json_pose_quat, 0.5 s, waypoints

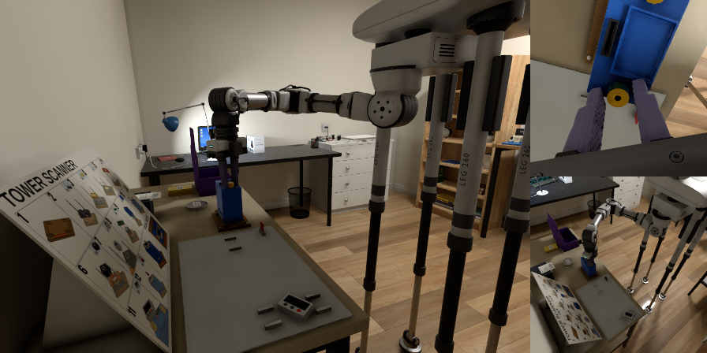R 691 -131 961, 0 2 -100, -88 -47 0, 27. Base. Camera 862 607 1160, -34 -91 -24, -93 36 -3
{"arm": {"position": [0.691, -0.131, 0.961], "rotation": [0.005, -0.856, 0.517, 0.006], "gripper": 0.027}, "base": [0.000, 0.000, 0.000]}

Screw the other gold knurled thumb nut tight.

{"arm": {"rotation": [0.001, -0.994, 0.112, 0.003]}}
